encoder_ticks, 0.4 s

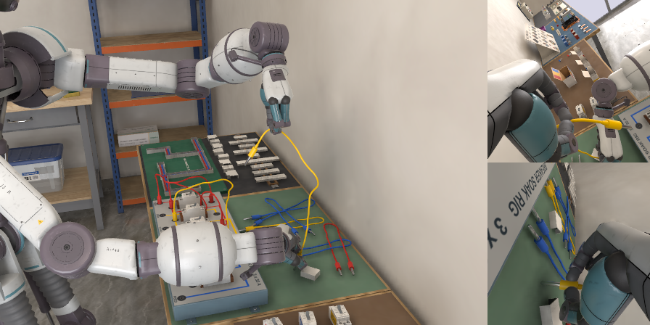R joints 55 13 -45 55 98 -56 -119, 833 67 40, 53 43 -73, -40 89 23, 0, tips 23 43 132, 28 69 135, 8 54 84. L joints 82 33 -54 85 85 -78 -16, 763 71 400, 1 -3 -100, -47 88 -3, 0, tips 25 -49 133, 28 -63 134, 9 -56 78. Torso joints 567. Base. Camera 1005 -1167 843, -24 89 -38, 97 24 -4
2671,2198,1541,2674,3163,1408,693,0,23,43,132,28,69,135,8,54,84,2978,2422,1430,3016,3010,1159,1864,0,25,-49,133,28,-63,134,9,-56,78,567,0,0,2048

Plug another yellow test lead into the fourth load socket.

2684,2215,1529,2711,3162,1408,733,0,27,65,121,31,49,122,8,54,80,2977,2423,1430,3017,3011,1159,1864,0,28,-71,120,33,-44,120,9,-56,79,568,0,0,2048
